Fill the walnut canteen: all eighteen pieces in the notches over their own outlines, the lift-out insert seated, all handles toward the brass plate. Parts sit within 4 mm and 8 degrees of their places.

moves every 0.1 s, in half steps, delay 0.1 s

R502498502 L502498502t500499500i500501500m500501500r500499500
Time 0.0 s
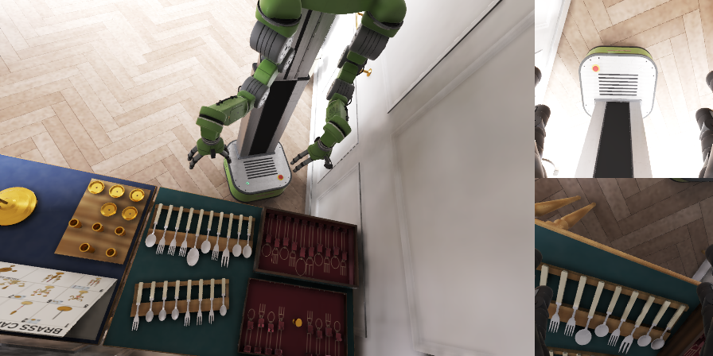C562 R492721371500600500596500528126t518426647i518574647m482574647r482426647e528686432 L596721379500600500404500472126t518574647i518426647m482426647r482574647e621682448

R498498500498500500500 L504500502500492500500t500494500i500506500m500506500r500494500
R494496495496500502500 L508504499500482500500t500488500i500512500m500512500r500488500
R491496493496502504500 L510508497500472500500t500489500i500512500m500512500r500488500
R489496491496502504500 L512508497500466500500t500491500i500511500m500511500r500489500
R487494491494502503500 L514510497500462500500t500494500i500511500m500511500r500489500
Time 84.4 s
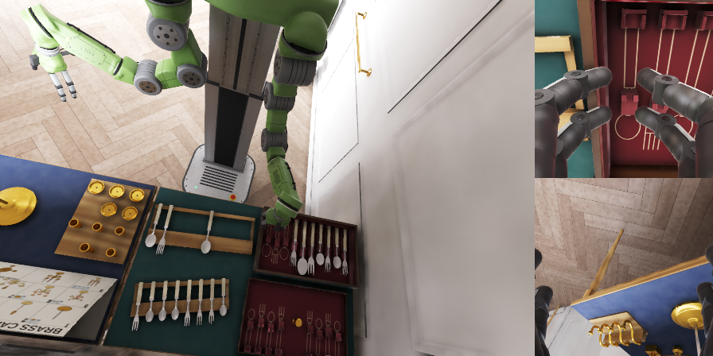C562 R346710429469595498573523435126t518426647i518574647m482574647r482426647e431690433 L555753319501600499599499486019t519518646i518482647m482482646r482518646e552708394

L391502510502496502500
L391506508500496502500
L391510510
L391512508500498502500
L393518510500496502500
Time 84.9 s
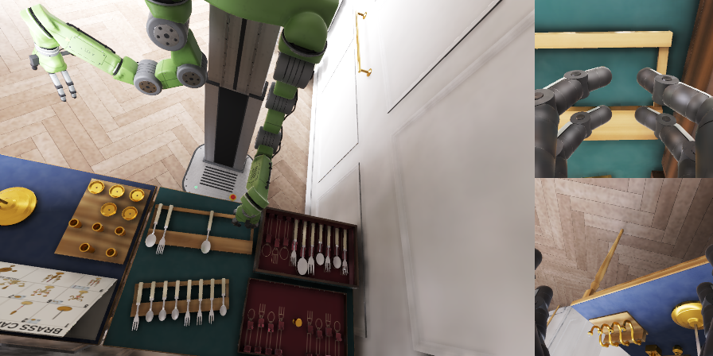C562 R346710429469595498573523435126t518426647i518574647m482574647r482426647e431690433 L527755320501600500599499489019t519518646i518482647m482482646r482518646e546709393

L393524508
L401528509500498502500
L411530508500498504500
L429528508500498504500
L447524505500498502500
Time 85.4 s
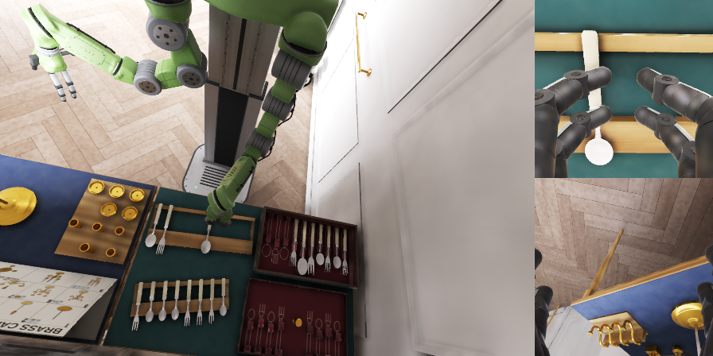C562 R346710429469595498573523435126t518426647i518574647m482574647r482426647e431690433 L502762322500600500600500491019t519518646i518482647m482482646r482518646e538709389

L468516503498498502500
L486508503
hold
hold
hold
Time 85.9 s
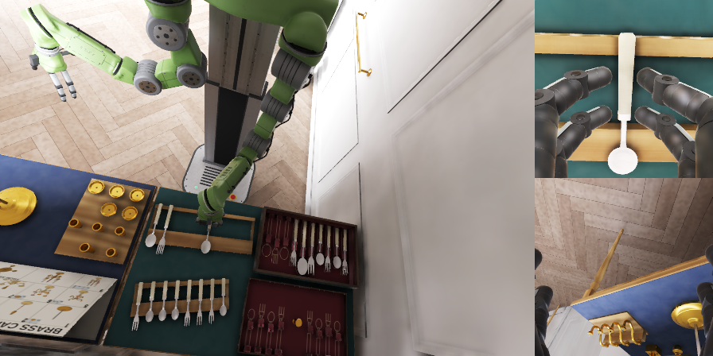C562 R346710429469595498573523435126t518426647i518574647m482574647r482426647e431690433 L497764322500600499600500492019t519518646i518482647m482482646r482518646e537709389

hold
hold
L504498500
hold
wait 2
L502514498
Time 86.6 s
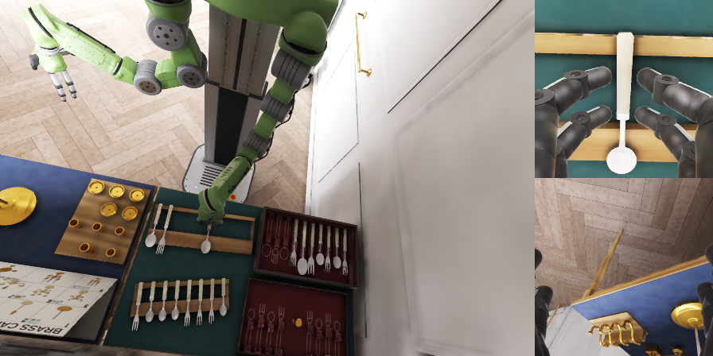C562 R346710429469595498573523435126t518426647i518574647m482574647r482426647e431690433 L498764322500600499600500492019t519518646i518482647m482482646r482518646e537709389

L502528498502500500500
L504530500
L502520500
L502510502
hold
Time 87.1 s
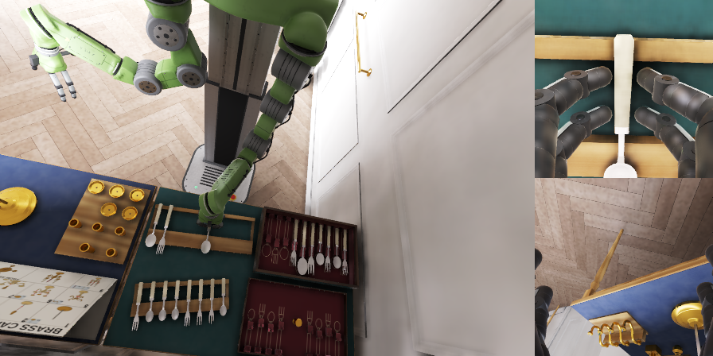C562 R346710429469595498573523435126t518426647i518574647m482574647r482426647e431690433 L498770322500600501600500492019t519518646i518482647m482482646r482518646e537710388

hold
L502500500
L502500500t500498500i500504499m500502500r500498500
Lt500496500i500506499m500504500r500495500
hold
Lt500496500i500505500m500504500r500495500
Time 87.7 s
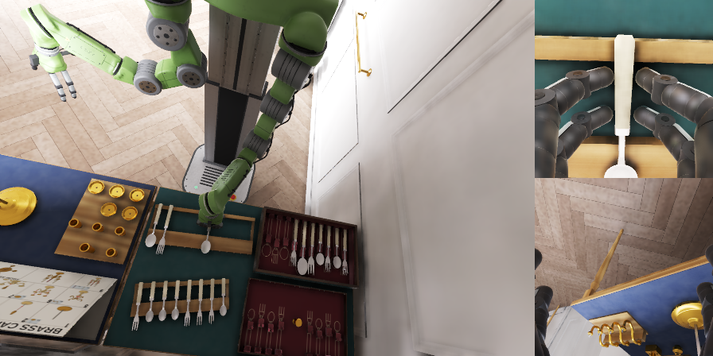C562 R346710429469595498573523435126t518426647i518574647m482574647r482426647e431690433 L498770322500600500600500492013t519515646i518486646m482484646r482515647e537710388

Lt500501500i500499500m500504500r500495500
Lt500501500m500504500r500499500
Lt500498499i500503499m500502499r500497499
Lt500493498i500510497m500508497r500491496
Lt500489496i500516494m500514494r500485493
Lt500488495i500517493m500516493r500483492
L502496500
L502488500r500484493
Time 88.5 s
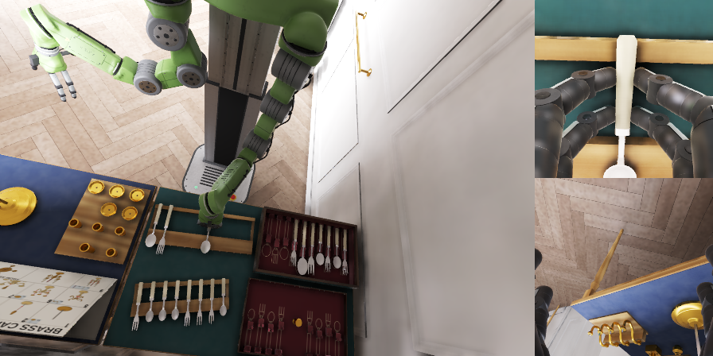C562 R346710429469595498573523435126t518426647i518574647m482574647r482426647e431690433 L498770322500600500600500492008t519513646i518488646m482488646r482512646e537710388

L506478501
L526474500
L550472499
L575470497500502500500
L593466494
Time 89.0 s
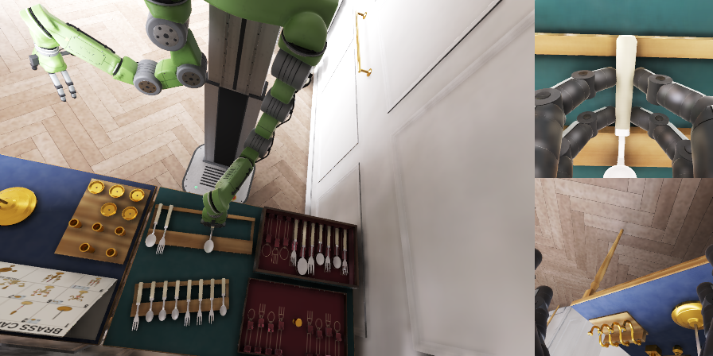C562 R346710429469595498573523435126t518426647i518574647m482574647r482426647e431690433 L505764321499600500600501492008t519513646i518488646m482488646r482512646e540710391

L605464496500502500500
L609466494
L611470494
L611472494500502498500
L613476494
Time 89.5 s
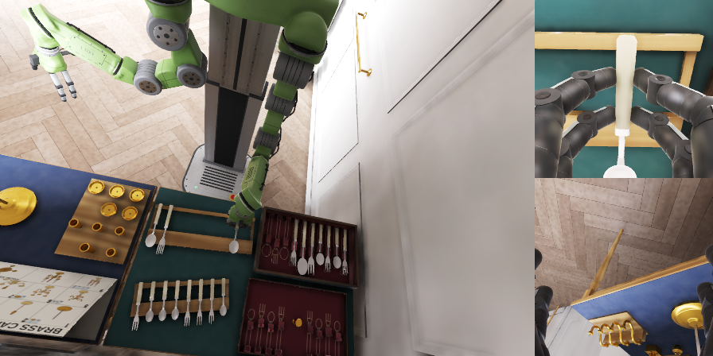C562 R346710429469595498573522435126t518426647i518574647m482574647r482426647e431690433 L532756320499600500600501491008t519513646i518488646m482488646r482512646e548710394

L615482492500504498500
L617490495
L615498494
L615510494500502498500
L611518494
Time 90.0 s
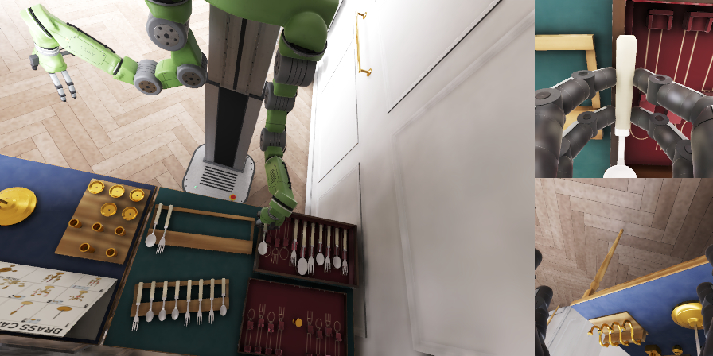C562 R346710429469595498573523435126t518426647i518574647m482574647r482426647e431690433 L561753319499600500599501489008t519513646i518488646m482488646r482512646e554708393

L599530495500502498500
L583538496
L560538497
L540532498
L520520500
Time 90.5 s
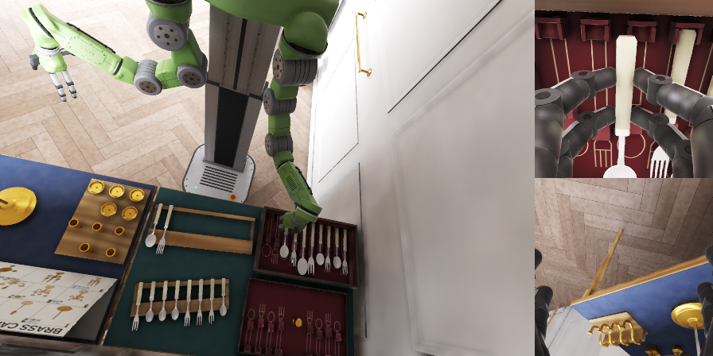C562 R346710429469595498573523435126t518426647i518574647m482574647r482426647e431690433 L582762318499600501599501487008t519513646i518488646m482488646r482512646e559709390

L508506503500502500500
hold
hold
Li500517492r500485494
L500500500
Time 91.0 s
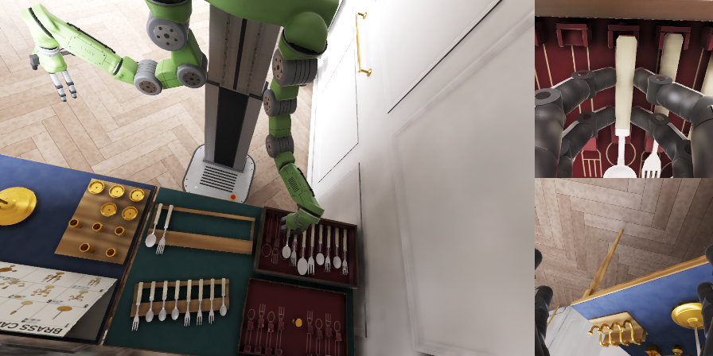C562 R346710429469595498573523435126t518426647i518574647m482574647r482426647e431690433 L584763318499600501599501486008t519513646i518488646m482488646r482512646e560709390

L500504500498498498500
L498510502
L496516504498498500500
L498520502498498500500
L500516502
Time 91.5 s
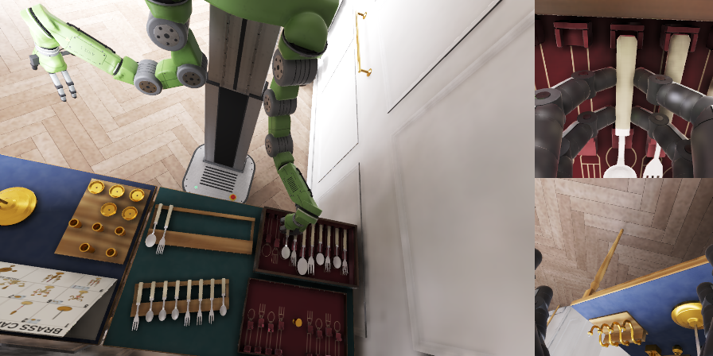C562 R346710429469595498573523435126t518426647i518574647m482574647r482426647e431690433 L583767318500600500599500488008t519513646i518488646m482488646r482512646e559710391

hold
L502502502
L502500502
hold
Lt500495498i500509497m500508497r500492497
Lt500499500i500501500m500501500r500499500
Lt500501500i500499500m500499500r500501500
Lt500502500i500499500m500498500r500502500
Lt500502500i500498500m500498500r500502500
Lt500502500i500498500m500498500r500502500
Lr500502500
Lr500503500
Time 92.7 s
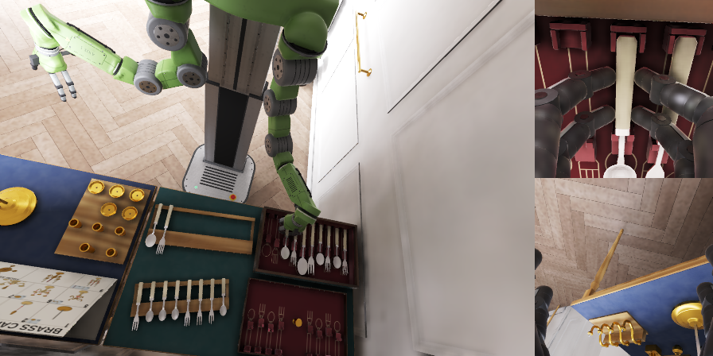C562 R346710429469595498573523435126t518426647i518574647m482574647r482426647e431690433 L583768318500600499599500488015t519516646i518485646m482484646r482514646e559710391

hold
hold
L502492502
L502480502
L492468501i500499500m500499500r500502500
L470460503t500501500i500498500
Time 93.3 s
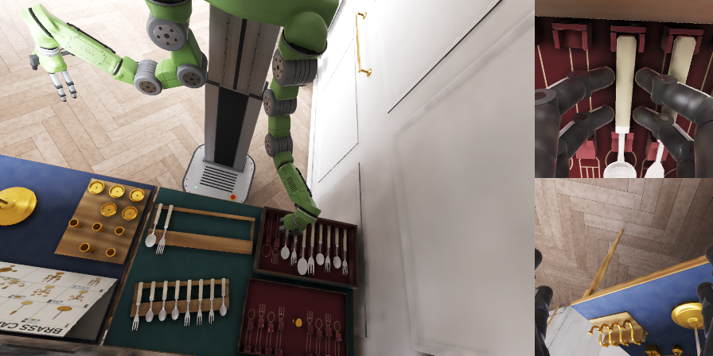C562 R346710429469595498573523435126t518426647i518574647m482574647r482426647e431690433 L583766318500600499599500488016t519516646i518485646m482484647r482517646e559710391

L443456507
L421452507m500499500
L403456507502498500500
L393464508
L387476510
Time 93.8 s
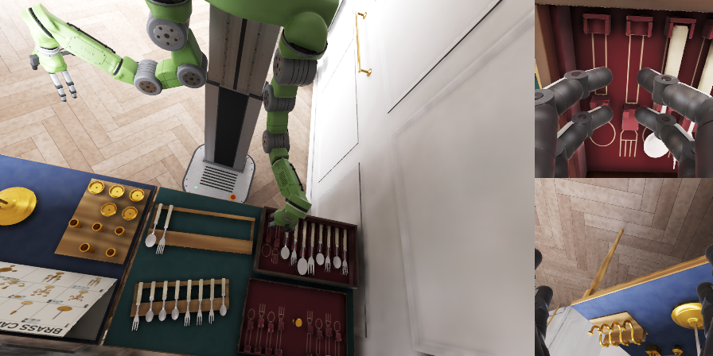C562 R346710429469595498573523435126t518426647i518574647m482574647r482426647e431690433 L567755319501600499599499489018t519517646i518483647m482483647r482518646e555709394

L383482509
L382490511
L382496511500498502500
L382502511
L383504509
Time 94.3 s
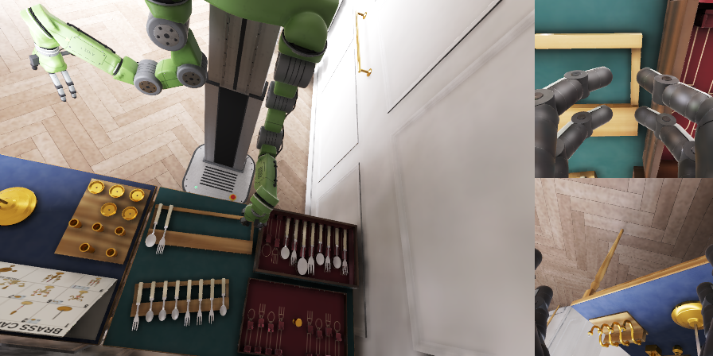C562 R346710429469595498573523435126t518426647i518574647m482574647r482426647e431690433 L534751321501600500599499490018t519517646i518483647m482483647r482518646e547709394

L385508510
L383510509
L383512509500498504500
L385514510
L385516510
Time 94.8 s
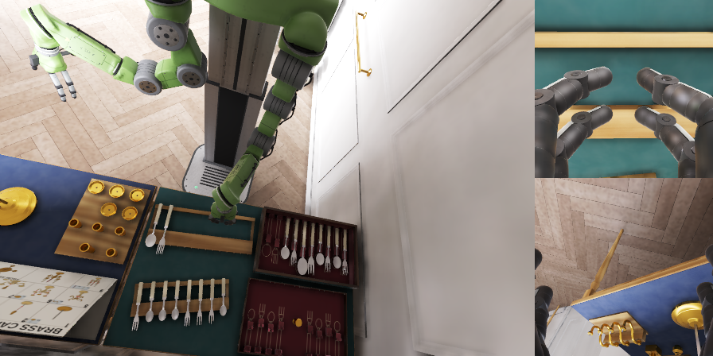C562 R346710429469595498573523435126t518426647i518574647m482574647r482426647e431690433 L504753322501600500600499491018t519517646i518483647m482483647r482518646e537708388

L385518510
L385520510500498502500
L385520510
L385520510
L383520509
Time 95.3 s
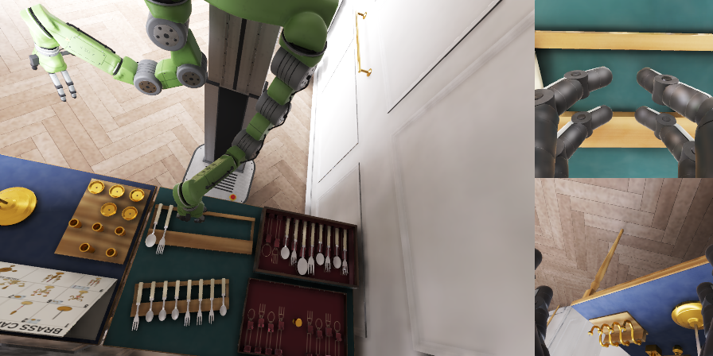C562 R346710429469595498573523435126t518426647i518574647m482574647r482426647e431690433 L473759324501600500600499492018t519517646i518483647m482483647r482518646e522703381

L389520510
L401516509
L419512509498498504500
L437506506
L459504504
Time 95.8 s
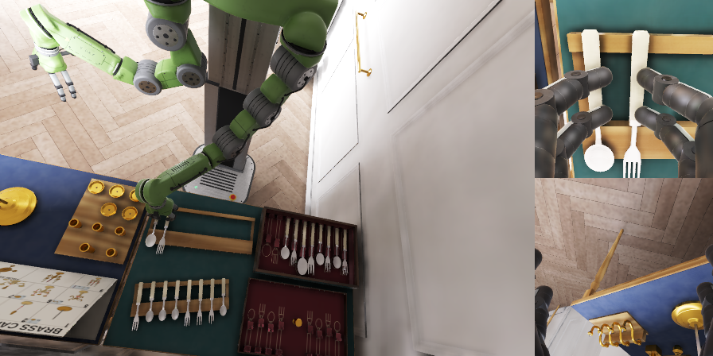C562 R345710429469595498573523435126t518426647i518574647m482574647r482426647e431690433 L448764326501600500600499492018t519517646i518483647m482483647r482518646e505692375

L482500502
hold
hold
hold
L504514500
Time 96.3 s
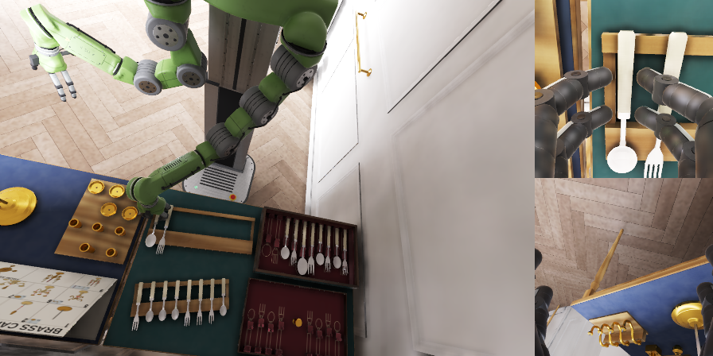C562 R346710429469595498573523435126t518426647i518574647m482574647r482426647e431690433 L444764326500600499600500493018t519517646i518483647m482483647r482518646e503690375

L506528501502500502500
L504528502
L502518500
L502510502
L504502502
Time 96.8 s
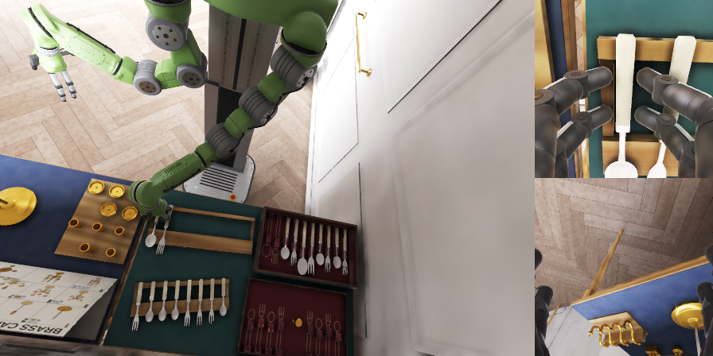C562 R346710429469595498573523435126t518426647i518574647m482574647r482426647e431690433 L444770326499600500600501493018t519517646i518483647m482483647r482518646e503689374

hold
Li500499500m500499500
Lt500498500i500502500m500502500r500498500
Lt500496500i500504500m500504500r500496500
Lt500496500
Lt500496500i500505500m500505500r500496500
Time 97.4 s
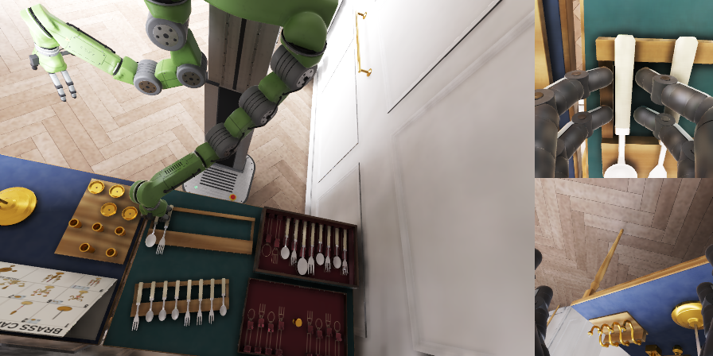C562 R346710429469595498573523435126t518426647i518574647m482574647r482426647e431690433 L444770326499600500600501493014t519515646i518485646m482485646r482516646e503690374

Lt500496500i500505500m500505500r500496500
Lt500501500i500499500m500501500r500496500
Lt500498499i500503499m500503499r500498499
Lt500494497i500510496m500509496r500492496
Lt500489495i500516493m500515493r500486493
Lt500488495i500517492m500517492r500484493
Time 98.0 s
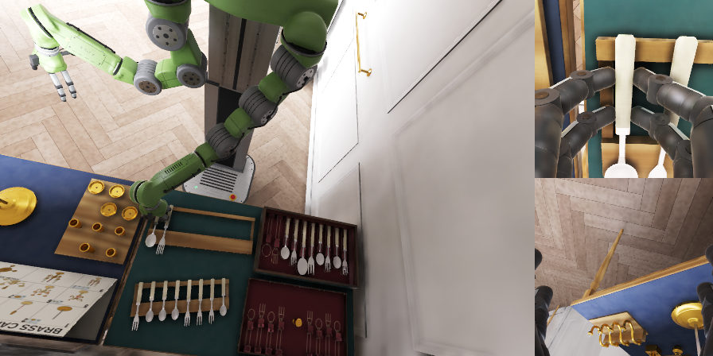C562 R346710429469595498573523435126t518426647i518574647m482574647r482426647e431690433 L444770326499600500600501493009t519513646i518487646m482488646r482512646e503690374

Li500516493m500516493
L502488500
L504476500
L516462495500502502500
L535452491
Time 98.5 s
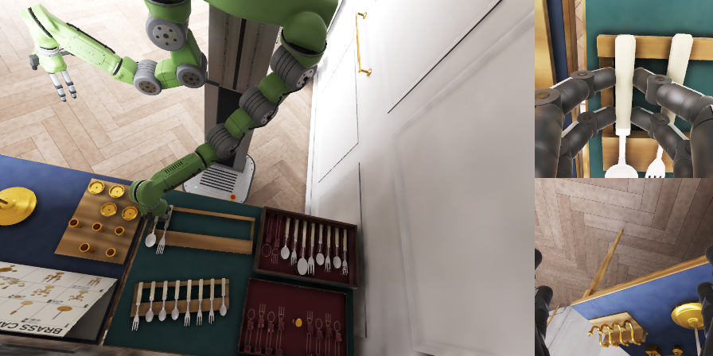C562 R346710429469595498573523435126t518426647i518574647m482574647r482426647e431690433 L445767326499600500600501492008t519512646i518488646m482488646r482512646e504690374

L556442483500500504500
L572436480501500506500
L584438478501500506500
L591442476502500504500
L597446477502502504500
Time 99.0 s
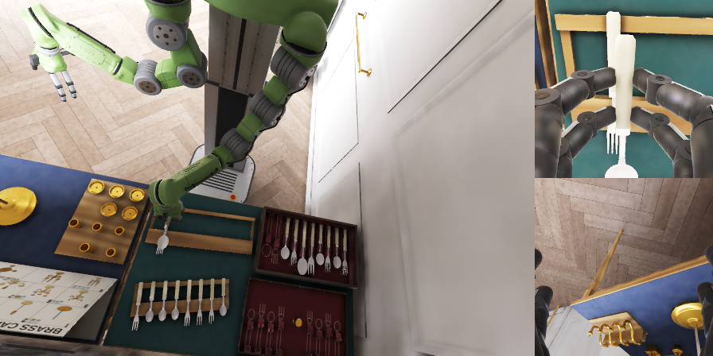C562 R346710429469595498573523435126t518426647i518574647m482574647r482426647e431690433 L463751320493600500599507492008t519512646i518488646m482488646r482512646e519699377

L601452477503502506500
L602458477503502506500
L604462477501500506500
L606468480501500506500
L610472480501502506500
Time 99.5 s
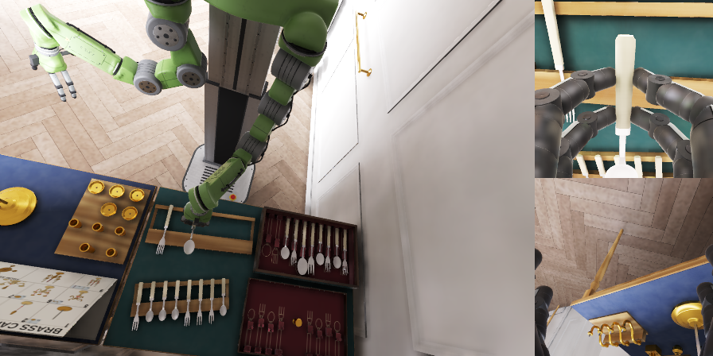C562 R346710429469595498573522435126t518426647i518574647m482574647r482426647e431690433 L487741316487599501599513491008t519512646i518488646m482488646r482512646e530702378

L612478482503502506500
L612482482503502508500
L612488484501500508500
L612492486501500506500
L614498488501502506500
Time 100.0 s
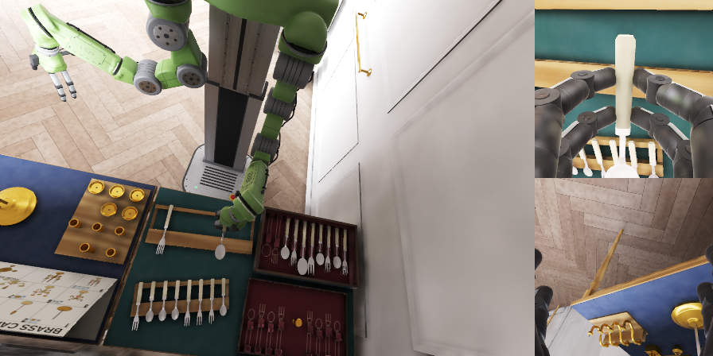C562 R346710429469595498573522435126t518426647i518574647m482574647r482426647e431690433 L518736311479598503597522490008t519512646i518488646m482488646r482512646e545702380

L613504490501502508500
L613514496501502508500
L610522500501500506500
L608532506501500506500
L601542511501500506500
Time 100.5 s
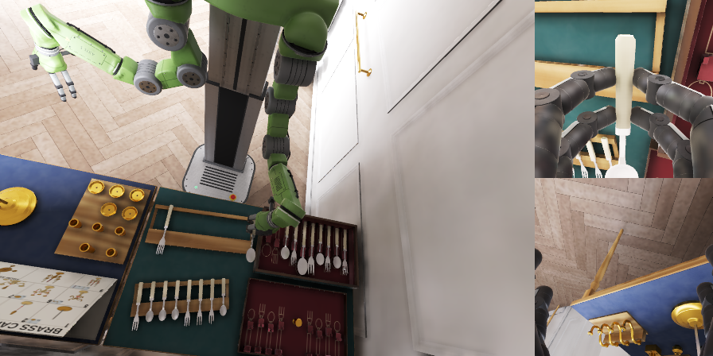C562 R346710429469595498573523435126t518426647i518574647m482574647r482426647e431690433 L546740311471596504595529489008t519512646i518488646m482488646r482512646e555702382

L591556520499502506500
L578568527500502504500
L557572533500500504500
L537568534500500504500
L519558530500500504500
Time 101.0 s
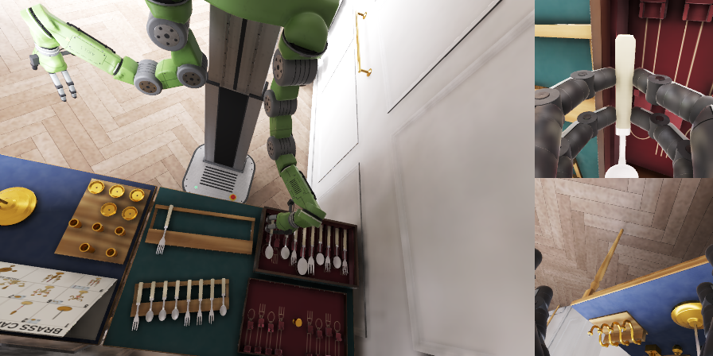C562 R346710429469595498573523435126t518426647i518574647m482574647r482426647e431690433 L563757318466594505593535489008t519512646i518488646m482488646r482512646e560707387

L510542523500500504500
L505522514
L501508506
hold
hold
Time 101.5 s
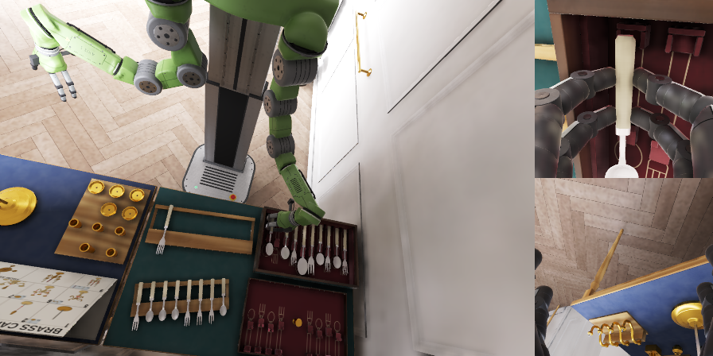C562 R346710429469595498573523435126t518426647i518574647m482574647r482426647e431690433 L564763320464593505592536489008t519512646i518488646m482488646r482512646e560709390

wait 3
L500498502
hold
hold
L502498502
hold
L500502502
L500508502
L500516502
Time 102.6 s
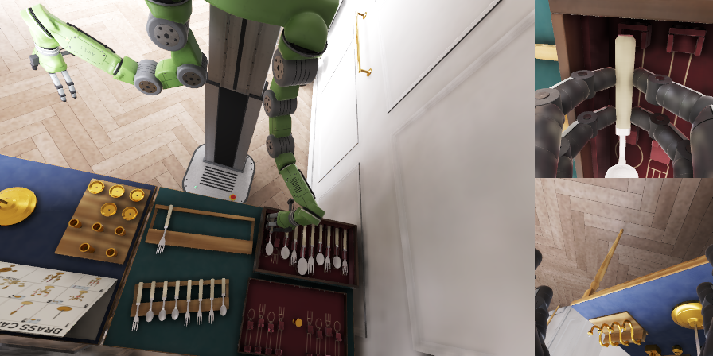C562 R346710429469595498573523435126t518426647i518574647m482574647r482426647e431690433 L564763321464593505593536489008t519512646i518488646m482488646r482512646e560709390

L500520502
L500516502
L500508502
hold
Lm500515494r500486494
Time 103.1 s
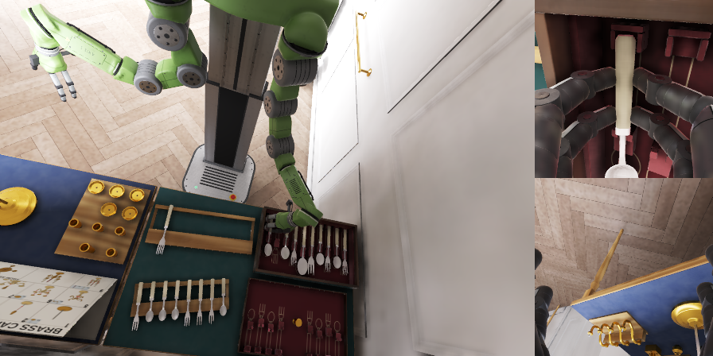C562 R346710429469595498573523435126t518426647i518574647m482574647r482426647e431690433 L564767321464593505592536489008t519512646i518488646m482488646r482512646e560709390

hold
Lt500494498i500508497m500508497r500493497
Lt500499500i500501500m500501500r500499500
Lt500501500i500499500m500499500r500501500
Lt500501500i500498500m500498500r500501500
Lt500502500i500498500r500502500
Lm500498500
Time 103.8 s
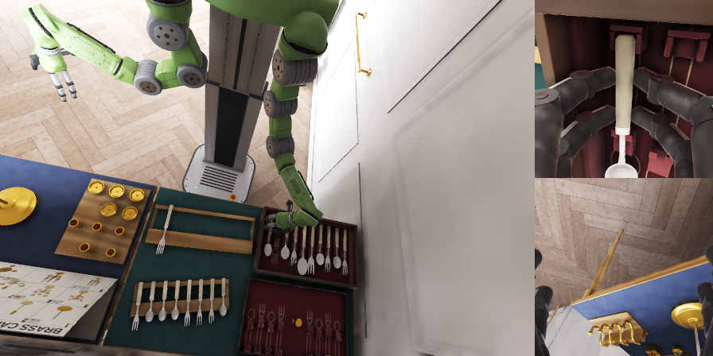C562 R346710429469595498573523435126t518426647i518574647m482574647r482426647e431690433 L564767321464593505592536489012t519514646i518486646m482486646r482514646e560709390

Li500498500
Lm500498500
L502494502
L508482501i500498500
L506464497500500498500
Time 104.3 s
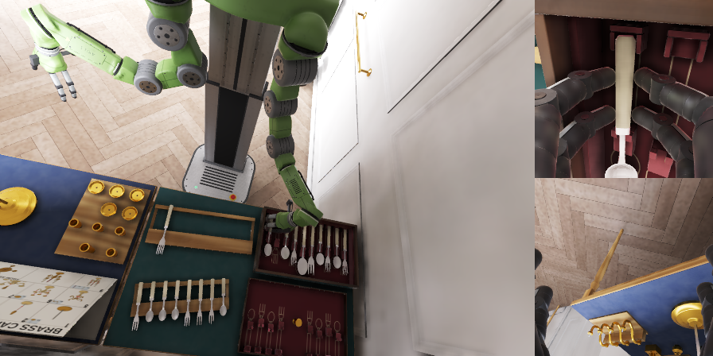C562 R346710429469595498573523435126t518426647i518574647m482574647r482426647e431690433 L564767321464593505592537489014t519515647i518486646m482485646r482515646e560709390

L501448492500500496500
L487436489501500494500t500501500m500499500r500501500
L471422487499500494500i500499500
L449420489499500494500t500501500
L428424491501500494500r500501500
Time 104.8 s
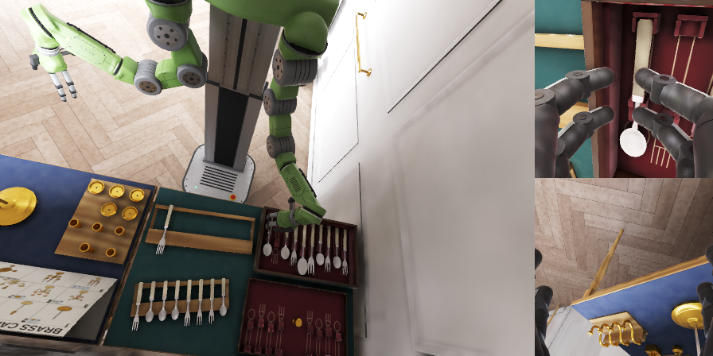C562 R346710429469595498573523435126t518426647i518574647m482574647r482426647e431690433 L561751318468595504594532489016t519516647i518484646m482484646r482516646e559705388

L412440498501500494500
L403454503501500494500
L399468507499498494500
L395478508499498494500
L393486510499500492500
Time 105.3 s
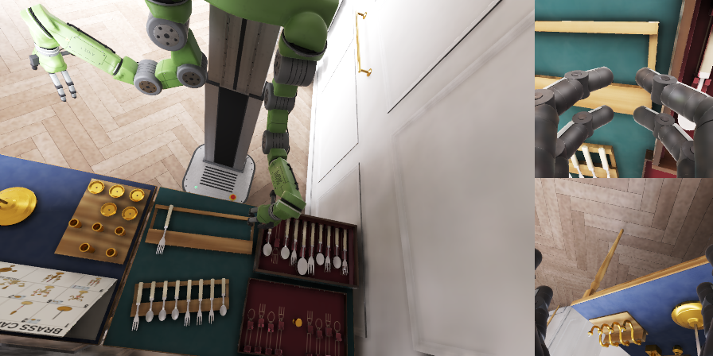C562 R346710429469595498573523435126t518426647i518574647m482574647r482426647e431690433 L537738317475597503596525490017t519517647i518483646m482484646r482517646e551703388

L393494510499500492500
L394502512499500492500
L394508514499498494500
L394512514499498494500
L396518515499498492500
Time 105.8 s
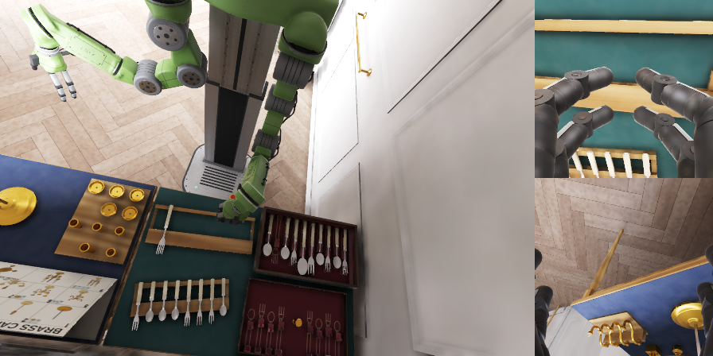C562 R346710429469595498573523435126t518426647i518574647m482574647r482426647e431690433 L509738320483599502598517490017t519517647i518483646m482484646r482517646e541705386

L396522515499500492500
L398528515499500494500
L400534515499498494500
L402538515499498494500
L404542513497498494500
